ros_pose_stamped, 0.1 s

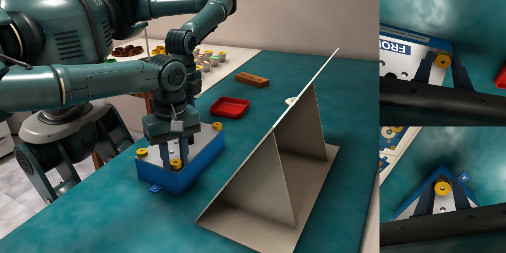R 447 -97 81, -1 0 -100, -54 -84 0, 30. L 350 95 81, 0 0 -100, -2 100 0, 33. Base. Camera 806 -548 487, -50 72 -49, 84 54 -7
right_pose: {position: {x: 0.4468, y: -0.0972, z: 0.0808}, orientation: {x: -0.960, y: 0.280, z: 0.007, w: 0.000}}
right_gripper: {position: 0.0305}
left_pose: {position: {x: 0.3503, y: 0.0953, z: 0.0813}, orientation: {x: 0.009, y: -1.000, z: 0.002, w: 0.001}}
left_gripper: {position: 0.0332}
base: {forward: 0.0000, left: 0.0000, turn_left: 0.000}

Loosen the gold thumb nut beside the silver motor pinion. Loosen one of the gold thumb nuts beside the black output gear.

right_pose: {position: {x: 0.4467, y: -0.0971, z: 0.0809}, orientation: {x: -0.979, y: 0.204, z: 0.007, w: 0.000}}
right_gripper: {position: 0.0208}
left_pose: {position: {x: 0.3503, y: 0.0953, z: 0.0813}, orientation: {x: 0.087, y: -0.996, z: 0.002, w: 0.001}}
left_gripper: {position: 0.0212}
base: {forward: -0.0001, left: 0.0001, turn_left: 0.000}
